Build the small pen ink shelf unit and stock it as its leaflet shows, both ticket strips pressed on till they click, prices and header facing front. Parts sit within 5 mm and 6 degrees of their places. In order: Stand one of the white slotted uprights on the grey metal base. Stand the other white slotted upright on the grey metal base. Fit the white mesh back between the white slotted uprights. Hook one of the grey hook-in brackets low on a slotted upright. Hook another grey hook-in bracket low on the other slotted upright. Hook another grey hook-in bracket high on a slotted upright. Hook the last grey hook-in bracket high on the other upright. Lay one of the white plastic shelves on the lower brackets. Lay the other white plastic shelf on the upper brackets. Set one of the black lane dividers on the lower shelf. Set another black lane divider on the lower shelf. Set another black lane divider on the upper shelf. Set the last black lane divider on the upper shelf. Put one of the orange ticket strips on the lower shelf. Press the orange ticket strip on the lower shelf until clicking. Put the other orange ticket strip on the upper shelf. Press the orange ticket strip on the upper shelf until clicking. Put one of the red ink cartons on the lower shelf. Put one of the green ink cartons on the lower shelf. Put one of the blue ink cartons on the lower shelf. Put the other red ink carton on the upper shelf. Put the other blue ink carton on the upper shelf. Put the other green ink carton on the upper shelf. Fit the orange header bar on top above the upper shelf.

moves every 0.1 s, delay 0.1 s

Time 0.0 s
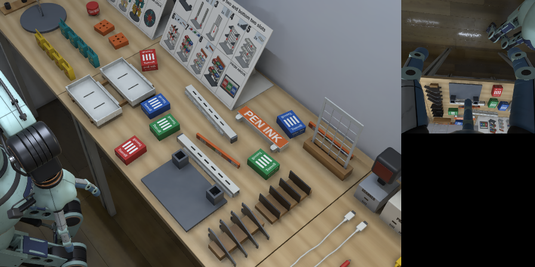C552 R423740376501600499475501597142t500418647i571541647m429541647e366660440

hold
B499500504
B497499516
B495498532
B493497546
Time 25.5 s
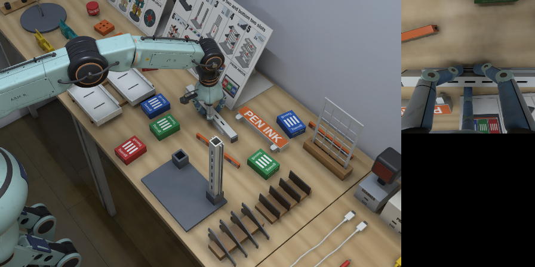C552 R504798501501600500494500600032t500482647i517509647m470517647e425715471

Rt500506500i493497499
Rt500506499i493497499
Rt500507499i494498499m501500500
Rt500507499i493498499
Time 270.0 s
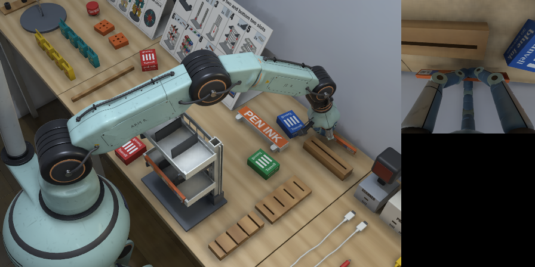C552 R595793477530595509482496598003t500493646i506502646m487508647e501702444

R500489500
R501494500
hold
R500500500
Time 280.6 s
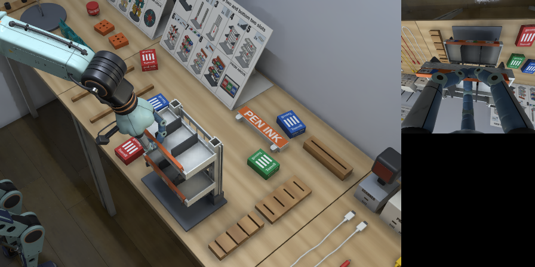C552 R470734422532595502487503599003t500493646i506502646m487508647e368670449

R502501501497500504500
R502502502496500505500
R501503502495500506500m523486485
R501502501
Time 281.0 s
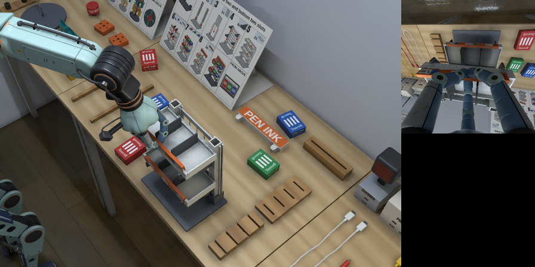C552 R471735423526597497487507599003t500493646i506502646m487508647e371673450

hold
hold
hold
hold
R499501500501500500500
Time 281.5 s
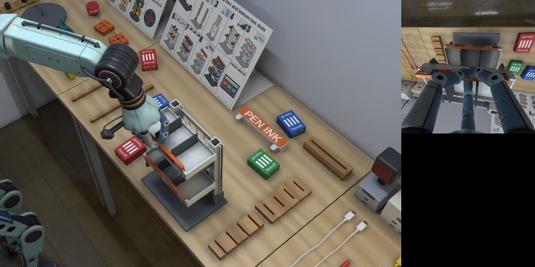C552 R471735423524597495487508599003t500493646i506502646m487508647e373675450

R499501501502500501500
R499501501502500501500
R499502501502500501500
R500502500502499501500
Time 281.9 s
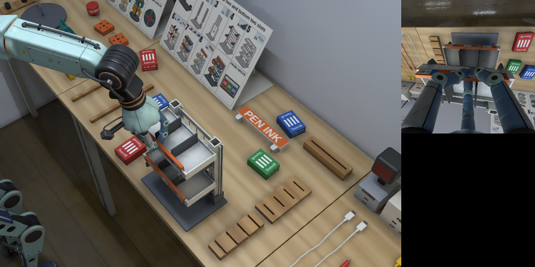C552 R470735423523597497486506599003t500493646i506502646m487508647e373676449

R501502499502499502500
R501502499502500502500
R501503499502500501500
R500502499502500501500
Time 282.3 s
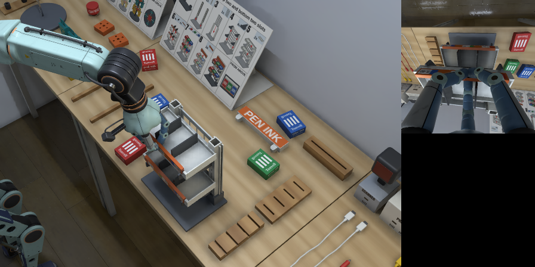C552 R470736423520598500486503599003t500493646i506502646m487508647e375678448

R500501499
Rt500515491m523485485
hold
hold
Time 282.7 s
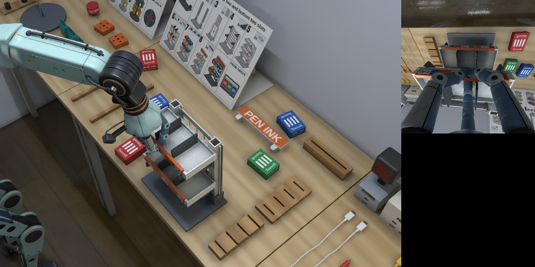C552 R470737423519598502486501599004t500493646i507503646m486508648e376680447

Rt500508496i489494494m512492494
Rt500501500i499500500m501500500
Rt500498500i502501500m498501500
Rt500496499i503502499m497502499
Rt500488500i510506500m492505499
Rt500486500i510506500m492505499
Rt500490501i508506501m495503500
Rt500497500m502499500
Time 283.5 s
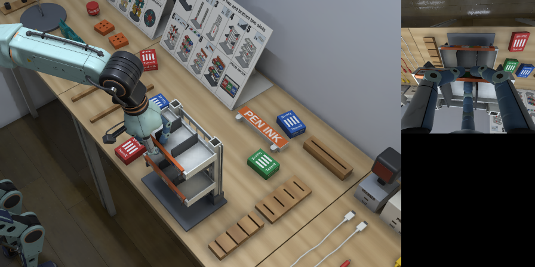C552 R471737423519598502486501599022t500482646i514507646m479512647e376680447

R500496500
R500488500i501501500
R500483500m502499500
R500483500
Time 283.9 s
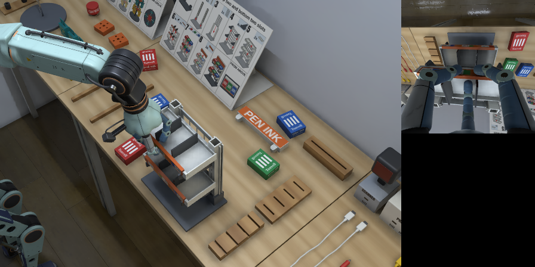C552 R471735423519598502486501599026t500479646i517510647m481511647e376680447

R500489500
R500495500
hold
hold
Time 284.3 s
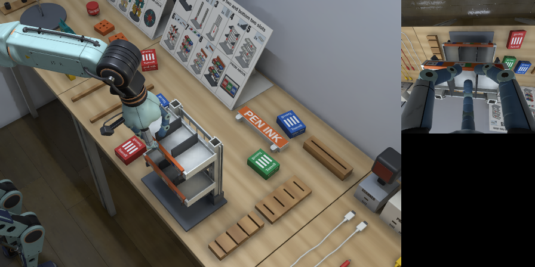C552 R470730423519598502486501599026t500479646i518511647m482511647e376681446

hold
R501499498504499497500t500504500i496497500m505497500
R503498495509498494500
R502498492514497489500t500504500i496497500
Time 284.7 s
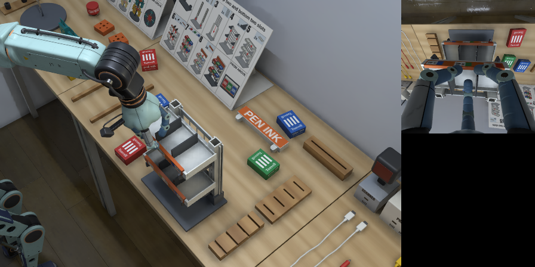C552 R471729422522597506485497599022t500481646i517510647m483510647e376681446

R501499490518497486500t500501500i499500499m501499499
R498499489520498484500t500507497i491495495m510494495
R498499490519499483500t500502500i498499500m502499500
R501500495515500485500t500507497i491495496m510495495
